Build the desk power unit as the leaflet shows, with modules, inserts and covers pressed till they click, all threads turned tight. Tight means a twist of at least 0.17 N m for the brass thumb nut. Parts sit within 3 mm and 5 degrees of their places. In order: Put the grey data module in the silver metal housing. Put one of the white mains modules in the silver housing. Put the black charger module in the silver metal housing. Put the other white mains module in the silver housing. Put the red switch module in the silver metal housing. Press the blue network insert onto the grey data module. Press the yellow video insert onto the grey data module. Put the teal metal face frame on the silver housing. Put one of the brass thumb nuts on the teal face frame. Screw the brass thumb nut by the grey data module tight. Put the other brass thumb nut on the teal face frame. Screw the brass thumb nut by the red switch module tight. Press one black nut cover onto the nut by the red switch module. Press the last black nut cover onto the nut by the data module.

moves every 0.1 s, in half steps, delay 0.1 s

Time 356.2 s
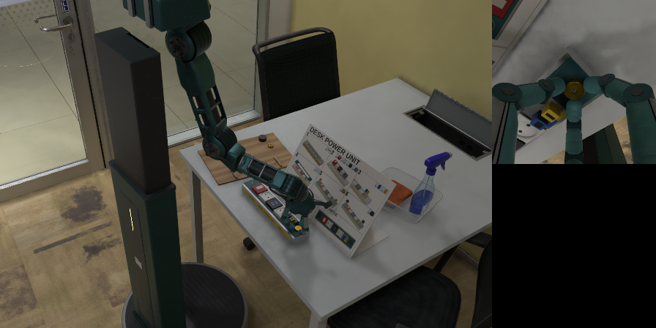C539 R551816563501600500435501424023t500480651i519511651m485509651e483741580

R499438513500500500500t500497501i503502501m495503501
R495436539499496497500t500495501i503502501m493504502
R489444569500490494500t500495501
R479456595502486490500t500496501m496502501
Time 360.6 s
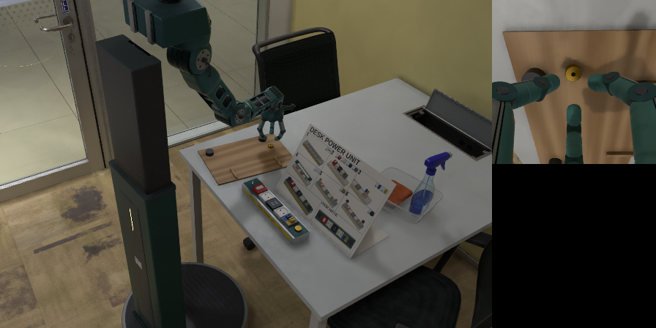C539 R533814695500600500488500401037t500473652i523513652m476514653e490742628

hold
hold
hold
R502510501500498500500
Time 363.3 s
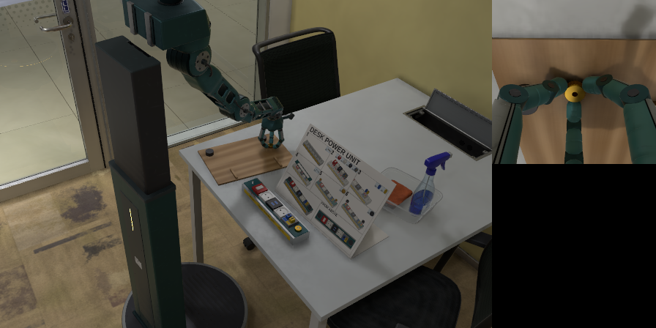C539 R534825696500600500490500401022t500482652i517510652m483510652e494739633

Rm515491492
hold
hold
R499498497
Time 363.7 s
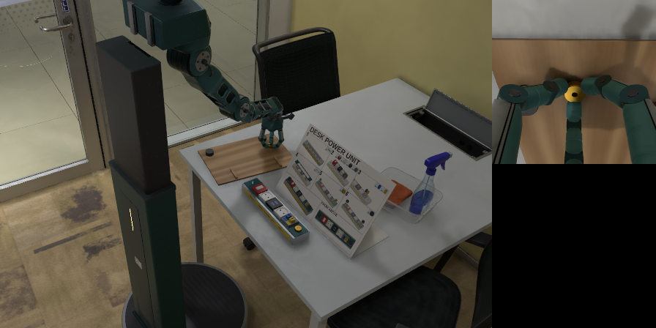C539 R534825696500600500490500401019t500483652i516509651m484509652e494739633

R499488497
R500466500
R501446498503498499500
R497434492506496496500
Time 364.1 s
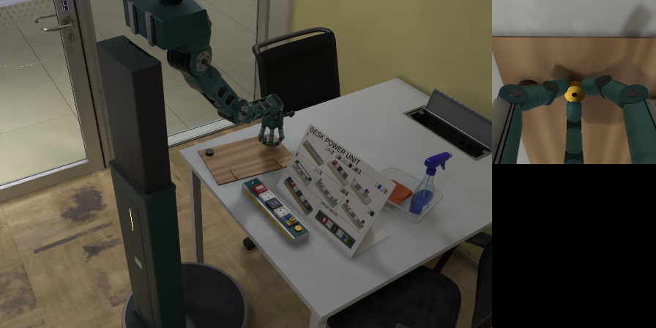C539 R534821696500600500490500401019t500483652i516509651m484509652e493741631

R492430482512494492500
R486432466520488482500
R480436453528482474500
R474426440530476469500
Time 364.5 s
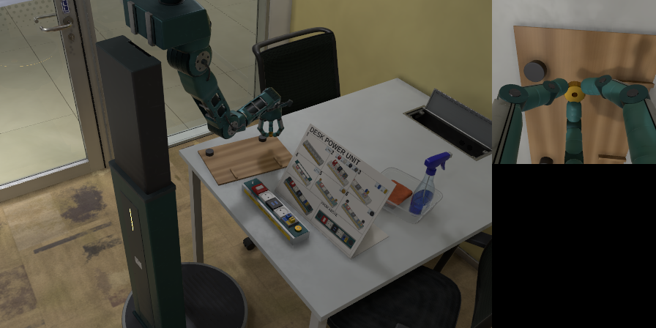C539 R532806691509599512498512401019t500483652i516509651m484509652e485749620

R471412432529472466500
R468402429519468469500
R468400429507468477500
R470402434491468490500
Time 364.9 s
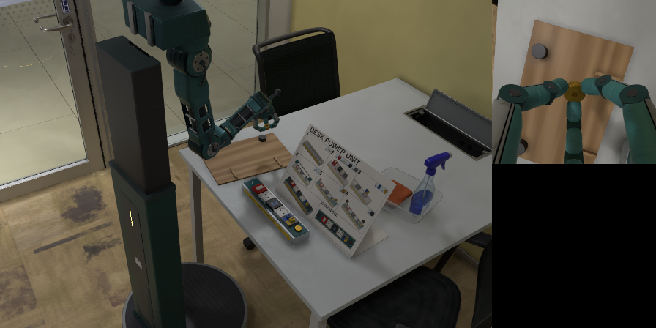C539 R526787678526591533522527406019t500483652i516509651m484509652e469756600

R473406438478470500500
R479422444477476504500
R487444456481482503500
R491468473488488504500
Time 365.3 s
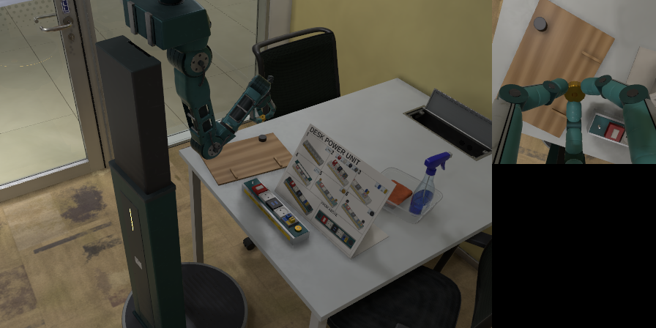C539 R521769665522594527541516410019t500483652i516509651m484509652e471756600

hold
hold
hold
R502498501498500499500
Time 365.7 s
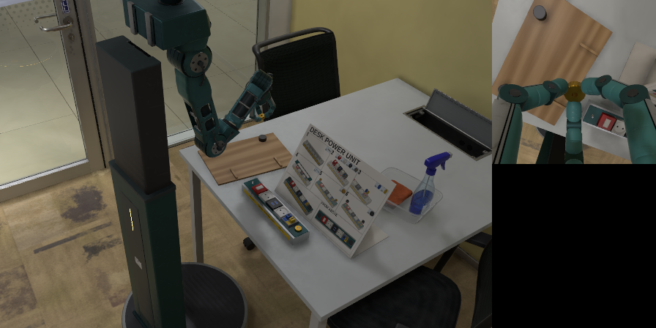C539 R520767662520595524544513411019t500483652i516509651m484509652e475755602

R502492501
R500478500e502482501
R500462500e500464500
R500450500e502454501
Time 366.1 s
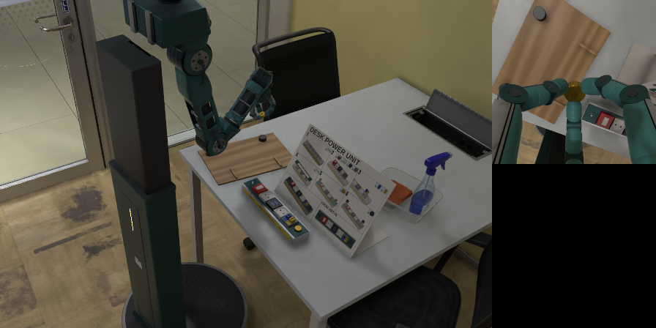C539 R520763662520595523544513411019t500483652i516509651m484509652e475754603

R500450500e504456501
R500456500e500458500
R500470500e493460495
R500486500e491476494
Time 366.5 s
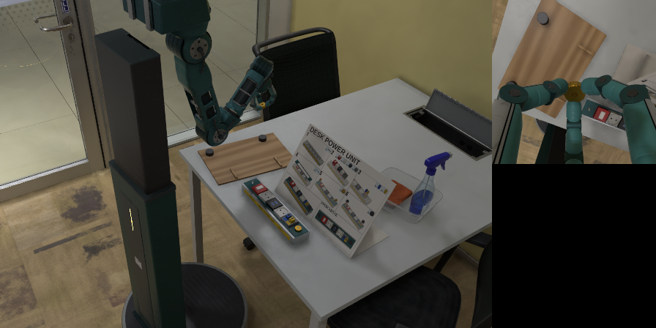C539 R520753662520595523544513411019t500483652i516509651m484509652e476744603

Ri486492493
hold
hold
hold
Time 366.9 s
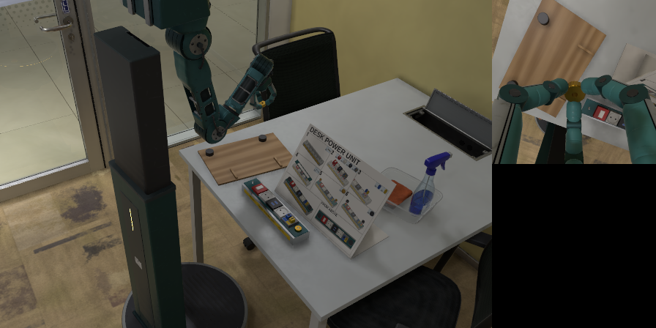C539 R520753662520595523544513411019t500483652i516509651m484509652e475741602

R500500500 B500500499
B498500494
B496500485
B493500473
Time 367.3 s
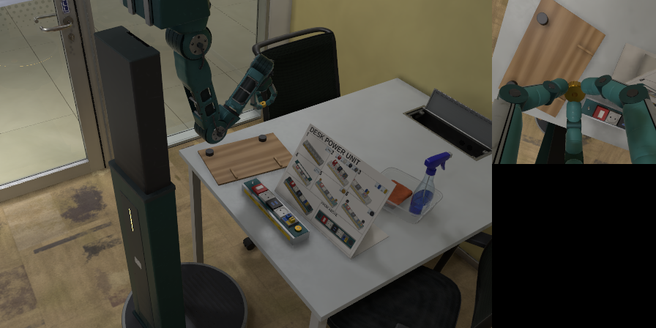C539 R521753662520595523543513411019t500483652i516509651m484509652e475741602

R499498497 B491500462
R499498496 B488501453
B486501444
B484501437
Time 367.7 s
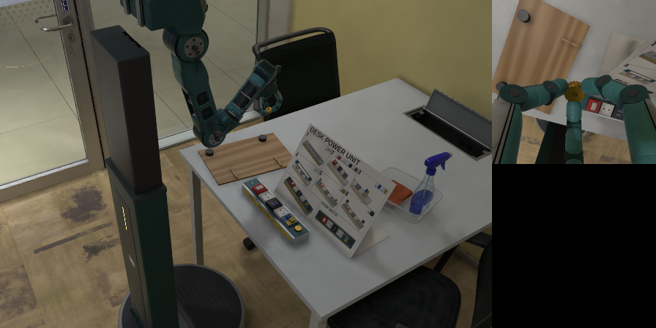C539 R526753649523595521532513406019t500483652i516509651m484509652e474741597

B482501431
R500500500 B481501425
B480502421
R500498498 B479502418
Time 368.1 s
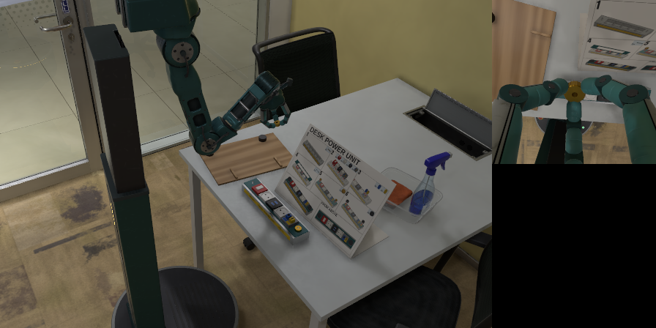C539 R533753627527595515512513402019t500483652i516509651m484509652e471741587

R500498498500502500500 B479502418
B479502419
B479502420
B480502423
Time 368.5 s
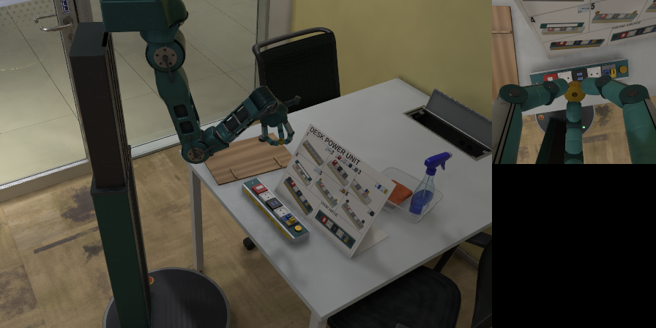C539 R534753599530595508487513402019t500483652i516509651m484509652e464741576

B482501428
R501500502 B483501435
B485501441
B487501448
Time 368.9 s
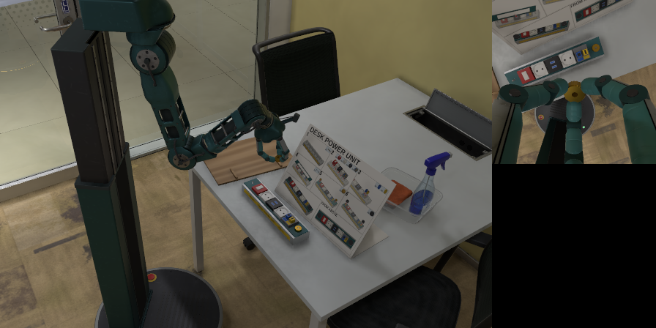C539 R530753577531595502467513406019t500483652i516509651m484509652e456741567

R501500502 B489501458
B491501468
R501500502 B494501478
R501500502500498500500 B498500489
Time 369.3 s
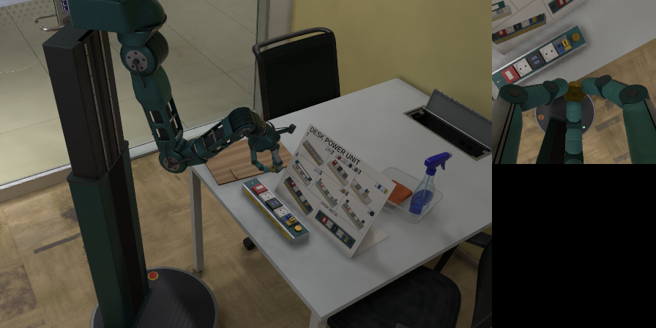C539 R525753564531595498456513411019t500483652i516509651m484509652e450741563

R502500503
hold
hold
hold
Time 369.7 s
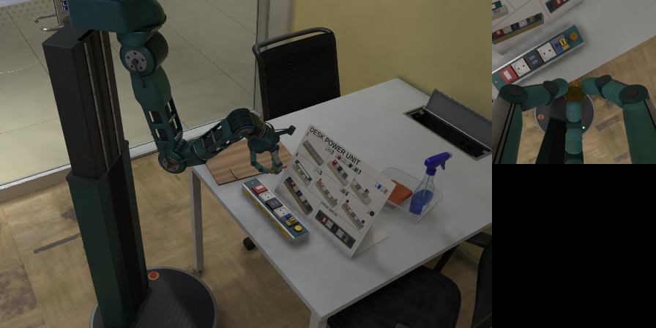C539 R525753564531595498456513411019t500483652i516509651m484509652e450741563

hold
B499500501
B491500506
B478500514
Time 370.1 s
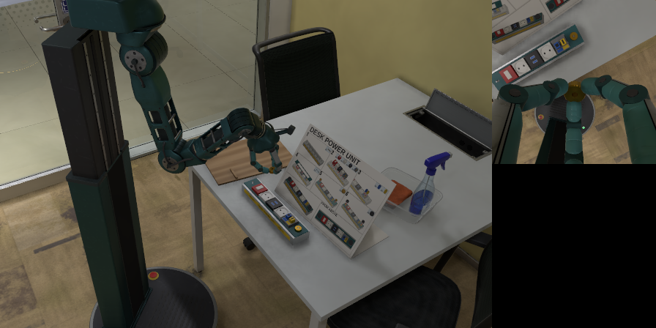C539 R525753564531595499456513411019t500483652i516509651m484509652e450741563

B464499524
B452498533
R487494505 B444498538
B439498539
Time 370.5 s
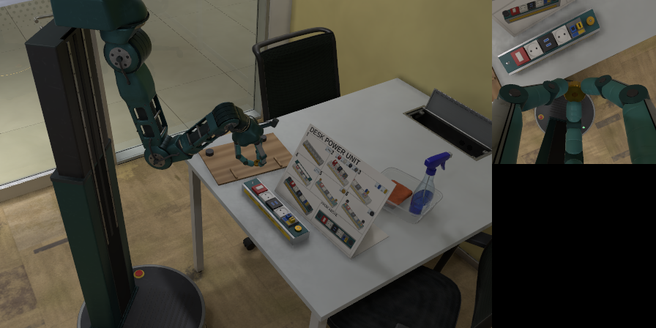C539 R510753576530595501463513408019t500483652i516509651m484509652e437741568

B439498540
B443498538
B451498533
B462499525
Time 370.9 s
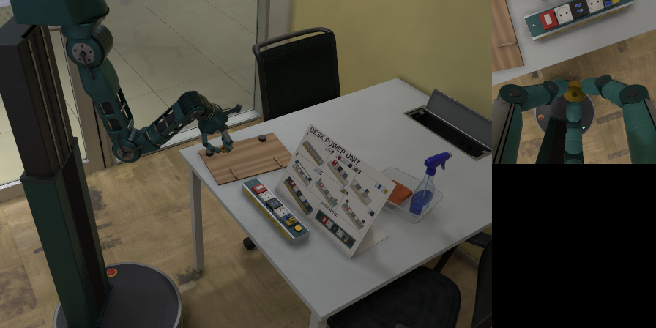C539 R483752591531595504474513404019t500483652i516509651m484509652e412741575

B475499515
B489499506
hold
hold
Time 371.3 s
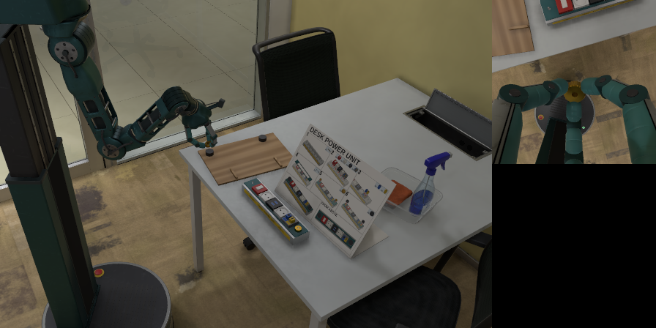C539 R473752596531595505478513403019t500483652i516509651m484509652e401741578

R506502498
hold
hold
hold
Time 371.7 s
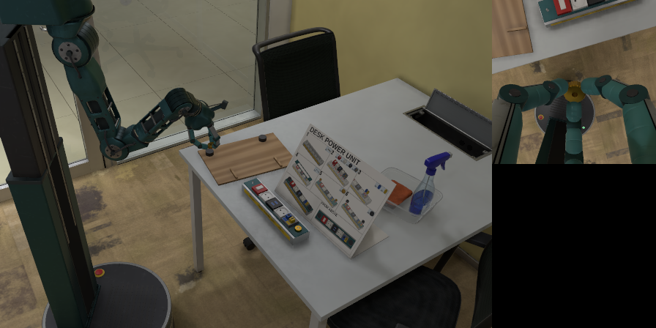C539 R474753596530595506478513403019t500483652i516509651m484509652e401741578

hold
hold
B501500501
B508500507
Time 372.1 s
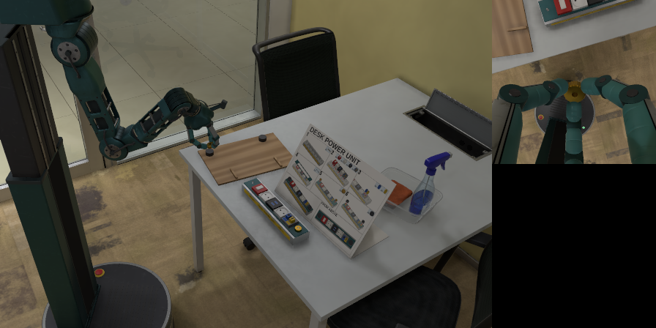C539 R474753596530595506478513403019t500483652i516509651m484509652e401741578

B521500518
B537501531
B549502543
R516506504 B557503550
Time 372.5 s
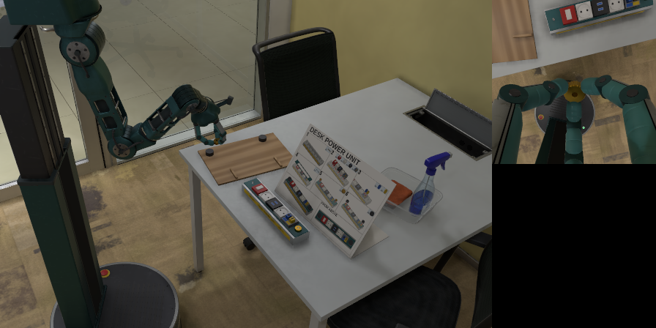C539 R482752602531595507483513402019t500483652i516509651m484509652e409741579

B559503551
B558503549
B551503543
B541502534
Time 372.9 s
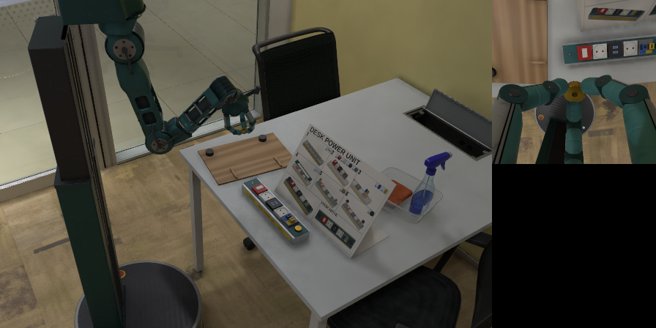C539 R504753621528595511497513401019t500483652i516509651m484509652e433741587

B527501521
R496498496 B512501508
hold
hold
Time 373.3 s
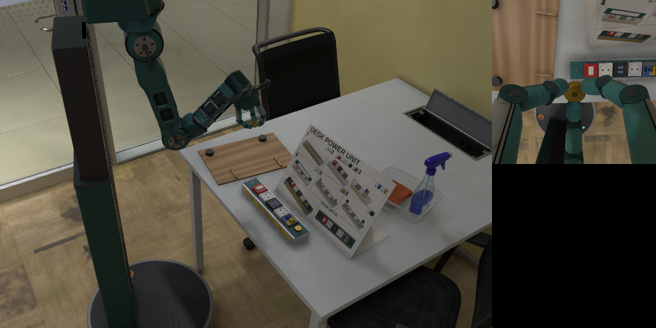C539 R512753629527595513503512401019t500483652i516509651m484509652e445741592

R492496496
hold
R506502502
hold
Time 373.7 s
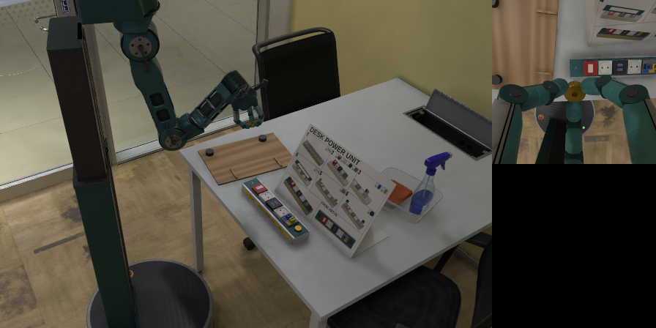C539 R510752628528595513503513401019t500483652i516509651m484509652e444741592

hold
hold
B500500501
B501500510
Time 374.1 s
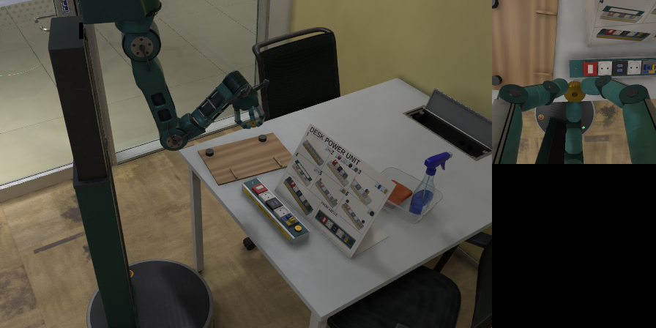C539 R510753628528595513503513401019t500483652i516509651m484509652e445741592

B502500525
B503500543
R500500504 B504500557
B505500565
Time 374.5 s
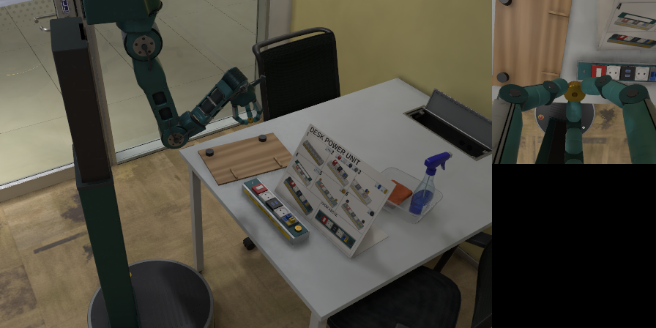C539 R507753637527595515511513401019t500483652i516509651m484509652e445741595

B505500566
B505500561
B504500551
B503500536
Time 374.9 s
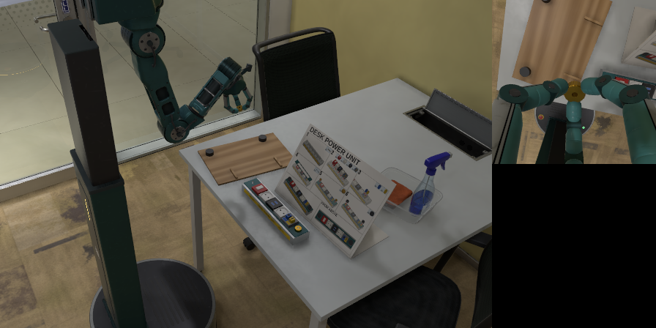C539 R497753656523595520529513405019t500483652i516509651m484509652e444741602

R500500498 B501500519
hold
R501500496
hold
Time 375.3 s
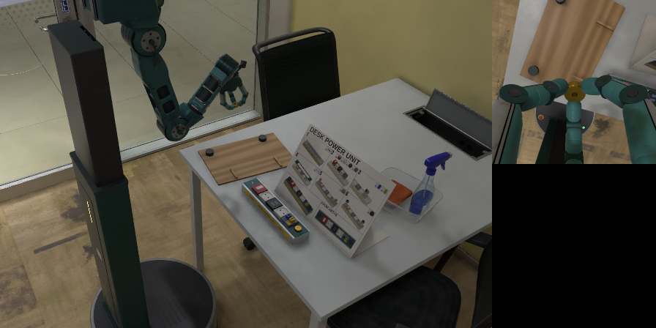C539 R494753660522595521534513407019t500483652i516509651m484509652e443741605

hold
hold
hold
B495500503
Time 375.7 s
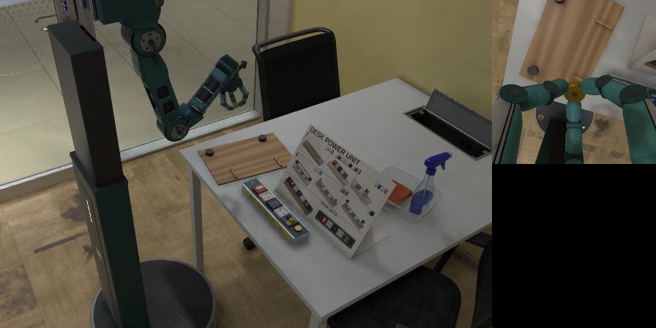C539 R495753660522595521534513407019t500483652i516509651m484509652e443741605

B485500508
B477500512
B481500510
hold
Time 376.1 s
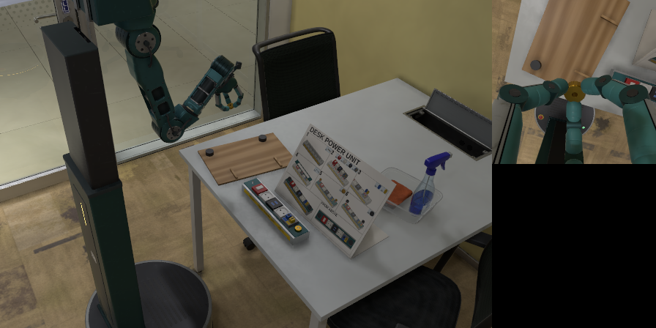C539 R488753658522595521536513407019t500483652i516509651m484509652e439741602

hold
hold
hold
hold
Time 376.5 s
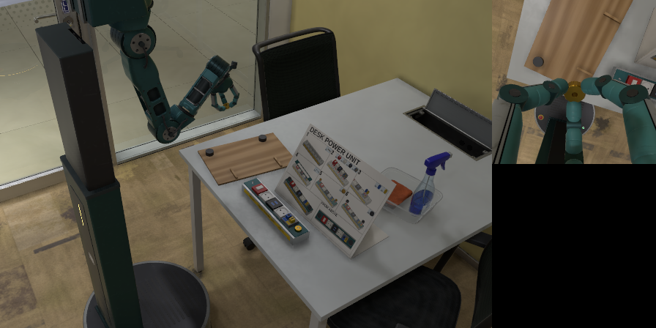C539 R487753658522595522536513408019t500483652i516509651m484509652e436741601

hold
hold
hold
hold
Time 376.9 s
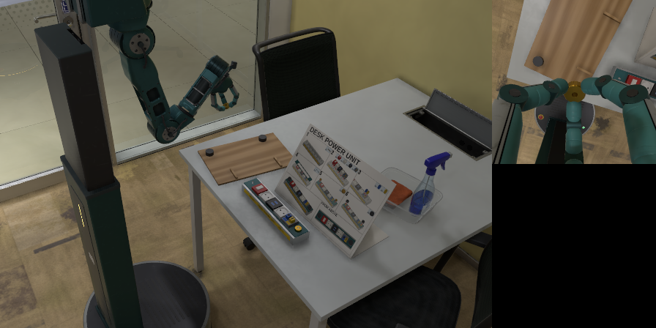C539 R486752657522595522536513408019t500483652i516509651m484509652e437741601

hold
hold
R496506499e500508500
R496516499e500518500
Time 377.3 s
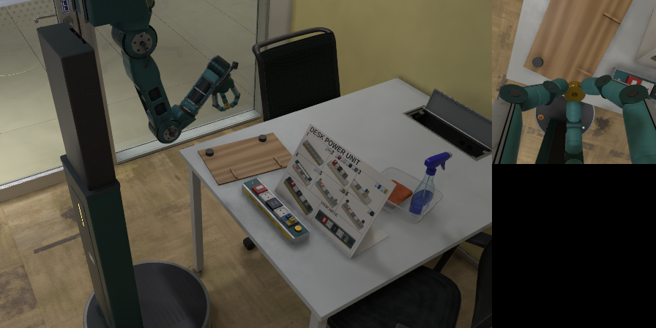C539 R487753658522595522536513408019t500483652i516509651m484509652e437741601

R498522499e500524500
R502516501e502516501
hold
hold
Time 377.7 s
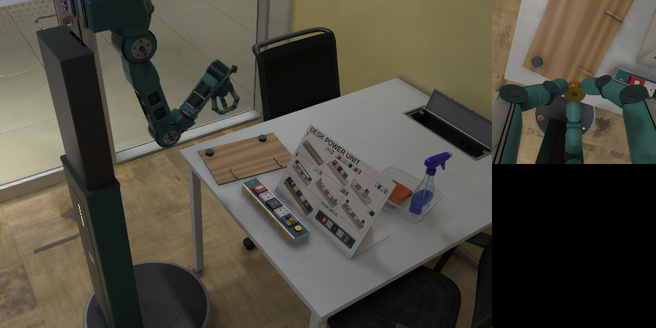C539 R486757658522595522536513408019t500483652i516509651m484509652e436745601

hold
R499502497
R507514492501498496500
R516530482504496493500
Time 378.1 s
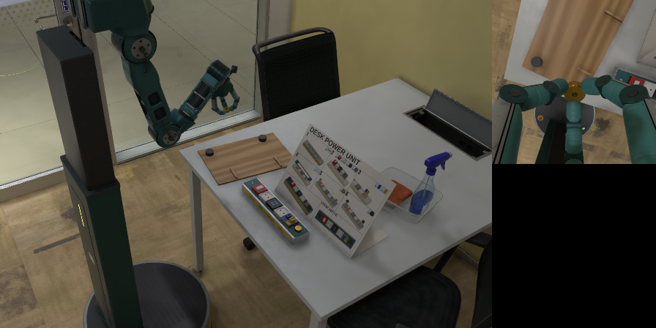C539 R487757657522595522537513408019t500483652i516509651m484509652e436745601

R524550470507496490500
R529564461509494486500
R531572455505494483500
R533574454501494482500
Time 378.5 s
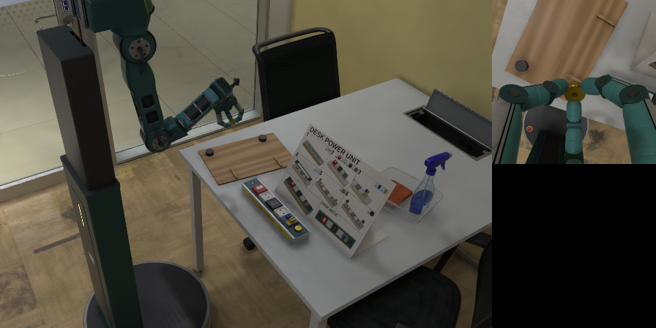C539 R492768651529592528541514410019t500483652i516509651m484509652e430746596

R535574454498494487500
R536574457492494493500
R538576457485494502500
R538576457480494511500
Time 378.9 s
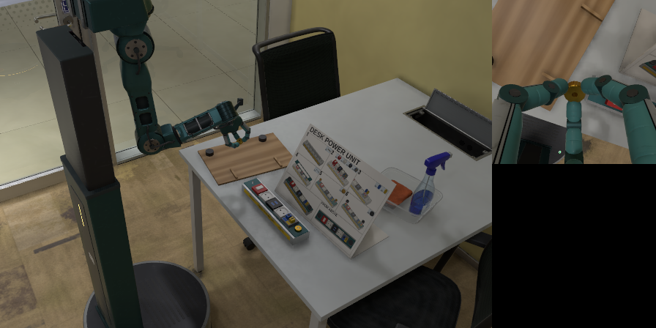C539 R500784641534590526546508412019t500483652i516509651m484509652e425747593

R538574457477494520500
R540574458475494526500
R540572458476494530500
R535566461477494533500
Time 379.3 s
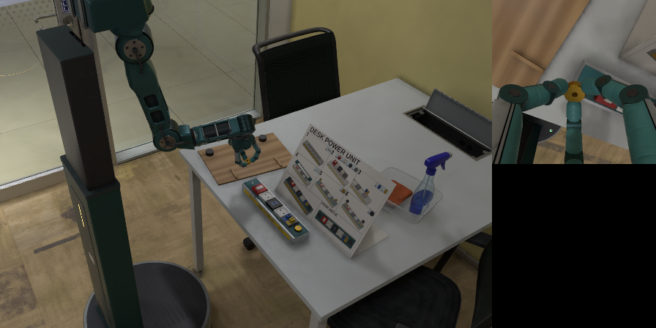C539 R508801632519597512550501413019t500483652i516509651m484509652e438745596

R526548468484496526500
R517532478488498517500
R505516489495498509500
R501504496
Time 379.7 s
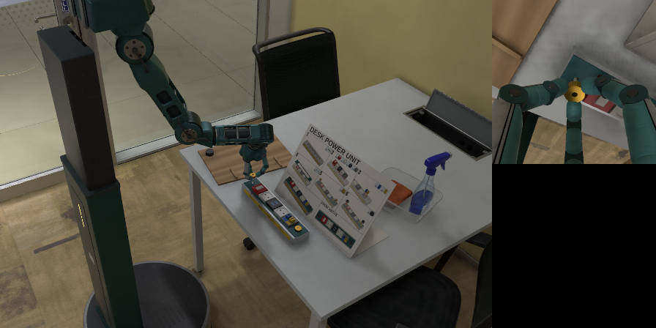C539 R513810626502600502552500415019t500483652i516509651m484509652e456739598

hold
hold
R500504500
R500508500
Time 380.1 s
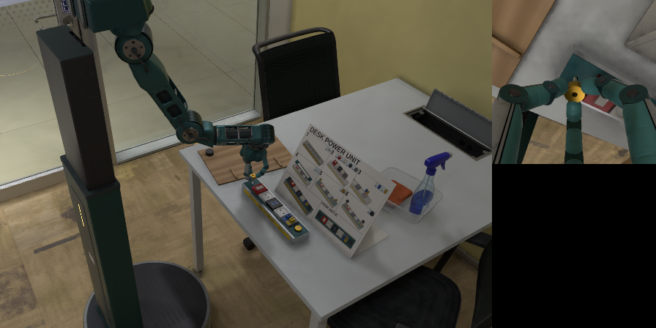C539 R512811625502600502552501415019t500483652i516509651m484509652e457739598

R500512500
R500514500
R500514500
R500510500
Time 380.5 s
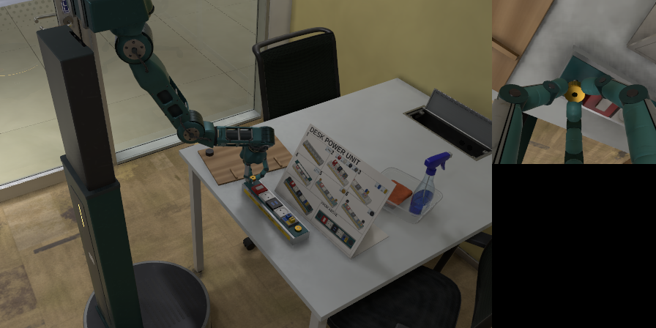C539 R512813625501600502552501415019t500483652i516509651m484509652e458738598

hold
hold
R500500500
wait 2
R503500499499498502500
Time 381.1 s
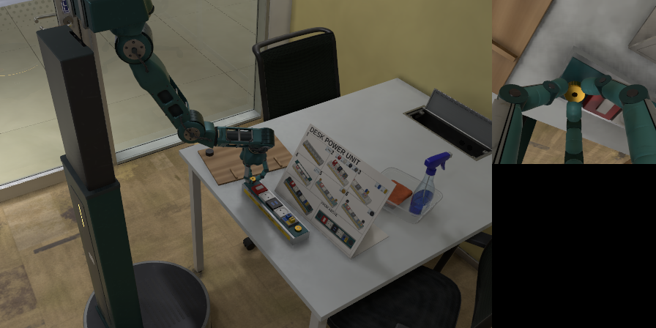C539 R513814625501600502552501415019t500483652i516509651m484509652e459738599

R503502499
R501506498
R500508500
R500508500
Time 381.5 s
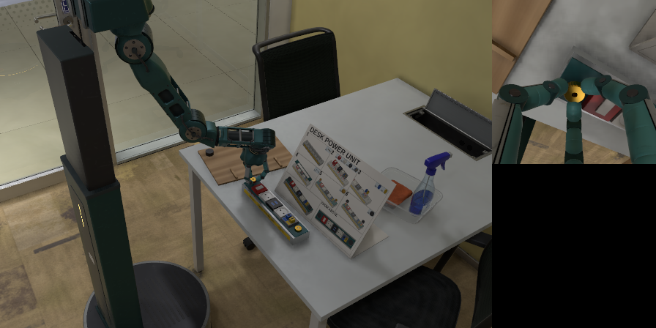C539 R513815625501600502553501415019t500483652i516509651m484509652e460738599

R500508500
R500508500
R500508500t500512494i487492493m515492492
R501506498
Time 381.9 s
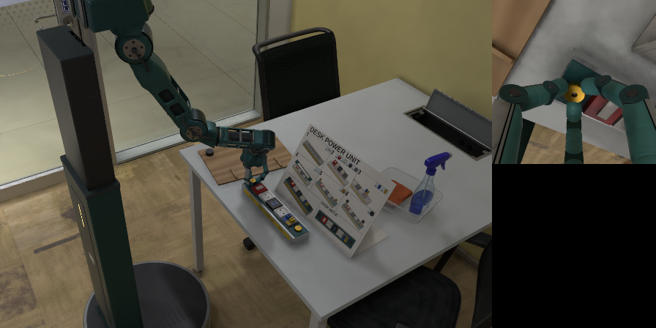C539 R513817625501600502553501415019t500483652i516509651m484509651e460737599

hold
hold
R502500501
hold
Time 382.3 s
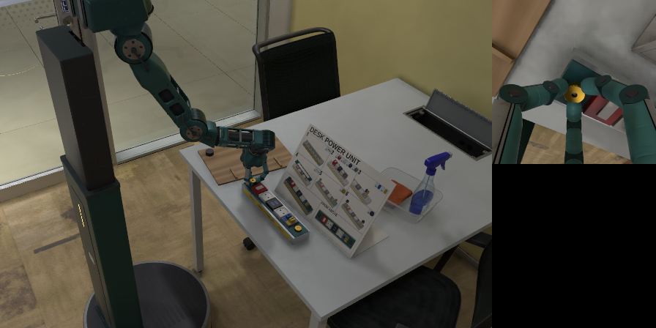C539 R513817625501600502553501415019t500483652i516509651m484509651e461737599

hold
hold
R500500500
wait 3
Rt500508496i491494496m511494495
